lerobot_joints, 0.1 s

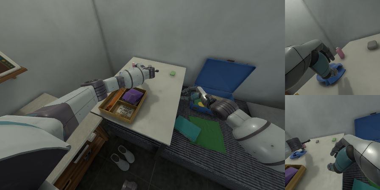R joints 57 52 -56 114 35 -32 85, 705 -79 175, 14 75 -65, 99 -10 9, 34, tips 22 31 154, 29 85 155, 6 85 154. L joints 76 29 -68 65 -8 -83 96, 949 379 95, 31 43 -85, -50 -69 -53, 35, tips 21 -30 153, 30 -86 154, 6 -86 154. Torso joints 503. Base. Head 22 49. Camera 172 29 690, 61 25 -75, 37 -93 0
{"right_j1.pos": 57.4, "right_j2.pos": 52.4, "right_j3.pos": -55.6, "right_j4.pos": 113.7, "right_j5.pos": 35.4, "right_j6.pos": -32.5, "right_j7.pos": 85.4, "right_grip.pos": 28, "right_thumb_x.pos": 21.6, "right_thumb_y.pos": 31.0, "right_thumb_z.pos": 153.6, "right_index_x.pos": 29.5, "right_index_y.pos": 84.9, "right_index_z.pos": 154.7, "right_middle_x.pos": 5.8, "right_middle_y.pos": 85.3, "right_middle_z.pos": 154.3, "left_j1.pos": 76.2, "left_j2.pos": 29.3, "left_j3.pos": -67.6, "left_j4.pos": 64.5, "left_j5.pos": -7.5, "left_j6.pos": -83.1, "left_j7.pos": 96.5, "left_grip.pos": 30, "left_thumb_x.pos": 21.2, "left_thumb_y.pos": -30.1, "left_thumb_z.pos": 152.9, "left_index_x.pos": 30.0, "left_index_y.pos": -85.9, "left_index_z.pos": 154.3, "left_middle_x.pos": 5.7, "left_middle_y.pos": -86.1, "left_middle_z.pos": 154.3, "t1.pos": 503.4, "forward.pos": 0.0, "left.pos": 0.0, "turn_left.pos": 0.0, "pan.pos": 21.9, "tilt.pos": 48.7}

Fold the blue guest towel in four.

{"right_j1.pos": 57.5, "right_j2.pos": 52.4, "right_j3.pos": -55.6, "right_j4.pos": 113.6, "right_j5.pos": 35.5, "right_j6.pos": -32.4, "right_j7.pos": 85.3, "right_grip.pos": 29, "right_thumb_x.pos": 21.7, "right_thumb_y.pos": 30.7, "right_thumb_z.pos": 153.6, "right_index_x.pos": 29.5, "right_index_y.pos": 85.1, "right_index_z.pos": 154.8, "right_middle_x.pos": 5.8, "right_middle_y.pos": 85.5, "right_middle_z.pos": 154.4, "left_j1.pos": 76.3, "left_j2.pos": 28.1, "left_j3.pos": -68.5, "left_j4.pos": 61.7, "left_j5.pos": -9.7, "left_j6.pos": -82.4, "left_j7.pos": 97.6, "left_grip.pos": 29, "left_thumb_x.pos": 21.2, "left_thumb_y.pos": -31.1, "left_thumb_z.pos": 152.9, "left_index_x.pos": 30.0, "left_index_y.pos": -85.6, "left_index_z.pos": 154.2, "left_middle_x.pos": 5.7, "left_middle_y.pos": -85.6, "left_middle_z.pos": 154.3, "t1.pos": 503.4, "forward.pos": 0.0, "left.pos": 0.0, "turn_left.pos": 0.0, "pan.pos": 22.0, "tilt.pos": 48.6}
